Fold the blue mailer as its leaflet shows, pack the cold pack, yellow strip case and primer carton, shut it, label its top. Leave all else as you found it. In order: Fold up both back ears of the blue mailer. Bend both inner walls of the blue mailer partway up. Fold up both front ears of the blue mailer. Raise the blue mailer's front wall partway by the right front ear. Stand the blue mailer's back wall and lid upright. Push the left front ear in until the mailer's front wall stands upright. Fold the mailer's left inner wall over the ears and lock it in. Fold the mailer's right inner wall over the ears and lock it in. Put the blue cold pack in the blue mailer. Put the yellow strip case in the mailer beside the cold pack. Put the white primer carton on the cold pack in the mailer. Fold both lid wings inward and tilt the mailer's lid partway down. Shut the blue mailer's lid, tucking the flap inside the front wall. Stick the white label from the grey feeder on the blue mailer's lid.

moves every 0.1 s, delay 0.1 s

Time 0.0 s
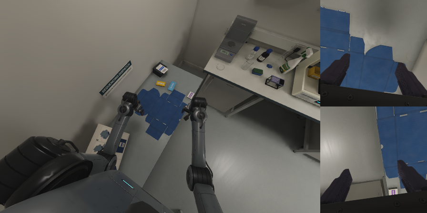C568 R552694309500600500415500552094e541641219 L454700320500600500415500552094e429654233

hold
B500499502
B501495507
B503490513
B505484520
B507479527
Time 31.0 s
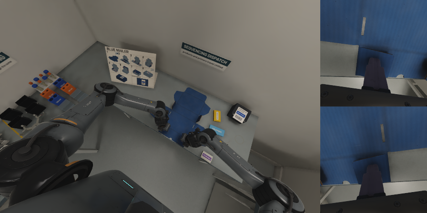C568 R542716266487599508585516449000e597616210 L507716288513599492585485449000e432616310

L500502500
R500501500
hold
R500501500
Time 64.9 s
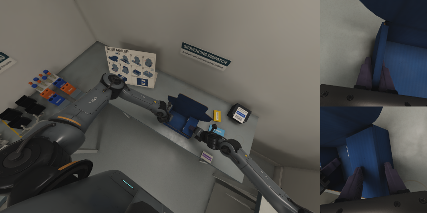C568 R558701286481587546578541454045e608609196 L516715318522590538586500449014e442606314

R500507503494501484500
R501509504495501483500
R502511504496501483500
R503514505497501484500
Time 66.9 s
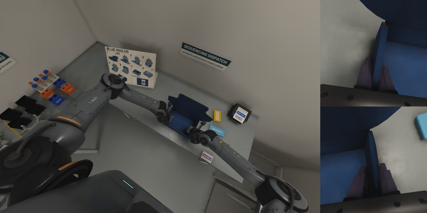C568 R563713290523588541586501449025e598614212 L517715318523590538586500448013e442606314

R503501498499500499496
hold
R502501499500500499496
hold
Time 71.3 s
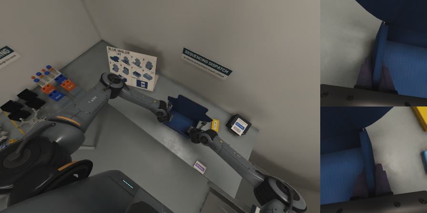C568 R564714289523589539585501448013e597615212 L516714318523590538586500448013e442605315

hold
hold
R500501500500500500500 L500501500500500500500
R500503500 L500503500
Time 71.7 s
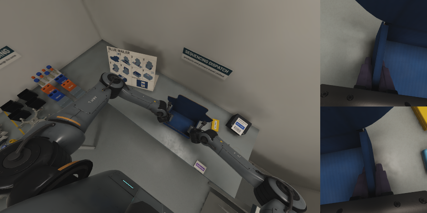C568 R565714289523589539585501448013e597615212 L517714318523589538586500449013e442605315

R500504500500500500519 L500504500500500500519
hold
R500501500
hold
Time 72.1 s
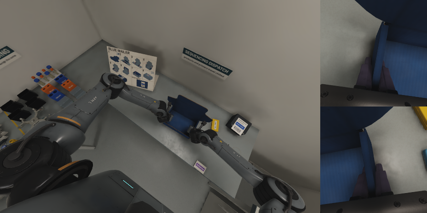C568 R564715289523589538585501448026e597615212 L517715318523590538586500448022e442606315

R500498499 L499498499
R500482499 L499483499
R501463500 L499464500
R505450499500495499500 L497450503500504502500
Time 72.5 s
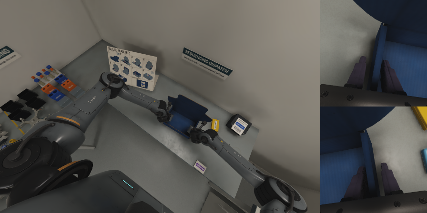C568 R564709289523589538585501448032e600613211 L516709318523590538586500448032e440602317

R509449495499489499500 L492446504498509505500
R516465489498480499500 L483453505497517510500
R522484484496471499500 L474463507496525514500e482462511
R525496480496467500500 L471468508495528515500e480463509
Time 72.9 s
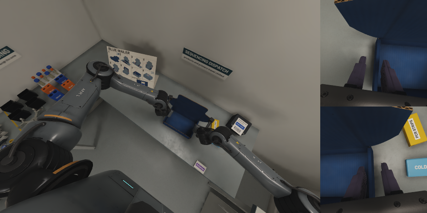C568 R570691285515590541595499469032e610601202 L511688320521593531574506433032e432587322

R525499481497467500540 L473470510495529515500e484467506
R524500480497467499540 L479474512495530513500e489473503
R525500480496467499540 L487476515495530511500e494476502
R525500481496468499540 L494478517496531509500e500479501
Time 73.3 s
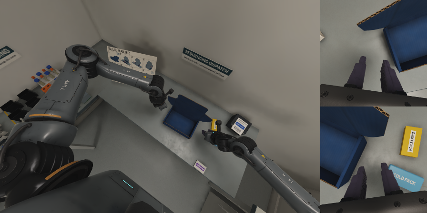C568 R580691277496592539598497519032e617592189 L501675324512598517535512407032e426575324

R526500482497468499540 L499479518496532507500e504479501
R527500485497467499530e503494495 L501480519496531506500e507482501
R528502486496467499500e502490506 L501480519496531506500
R527508491496470500500 L501481518496529506500
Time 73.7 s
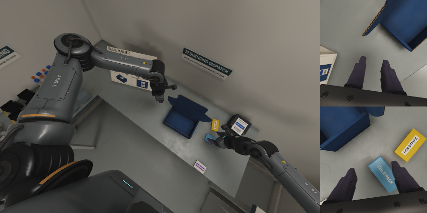C568 R592691269480594527577498563072e618587187 L500666332507600506487507401032e429566324

R525518494497474499500 L501483517497526506500
R515526496498484499500 L500487513498521504500
R505528498499494500500 L500491508498515503500
R500518499 L499496504499507502500
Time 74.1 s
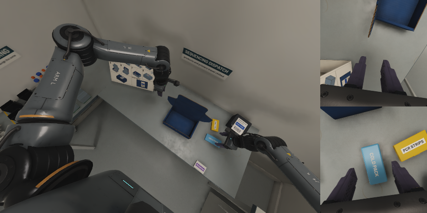C568 R601699267474595516554500584073e616589196 L500659339501600500453501412032e434562323

hold
L501500500500500500500
hold
L500500500
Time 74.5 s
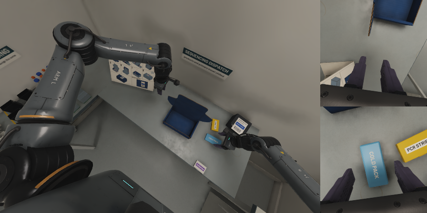C568 R601702267474595516553500585082e616590196 L500658339500600500449500414032e435561323

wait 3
R500500501
R500499502
hold
hold
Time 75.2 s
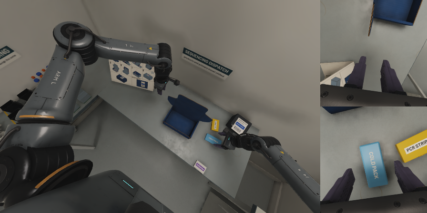C568 R601702267474595516553500585082e616590196 L500658339500600500449500414032e435561323

hold
R498515500500497500497
R497529500500496500500
R496532500500497500500
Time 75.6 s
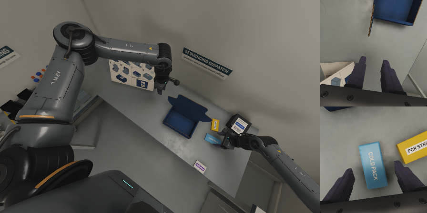C568 R600708267473595515551500586082e614593199 L500658339500600500449500414032e435561323

R499526500
R501518500
R501510500500500500497
R500504501
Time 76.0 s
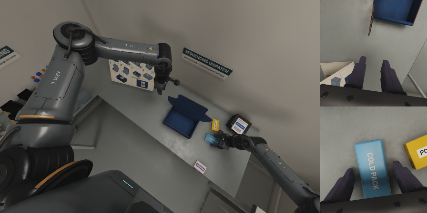C568 R600716267473595515549500587076e611598202 L500658339500600500449500414032e435561323

R500501500500500500497
hold
R500500499500500499497
hold
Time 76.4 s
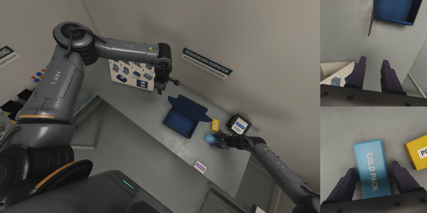C568 R600717267473595515549500587070e611599202 L500658339500600500449500414032e435561323

R500500500500500500497
hold
R500500500500500500497
hold
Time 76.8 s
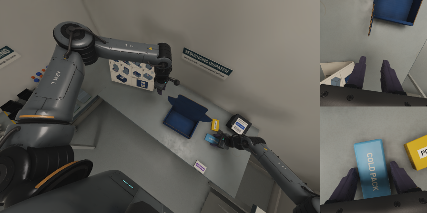C568 R600717267473595515549500587064e611599202 L500658339500600500449500414032e435561323

R500500500500500500497
hold
R500500500500500500497
hold
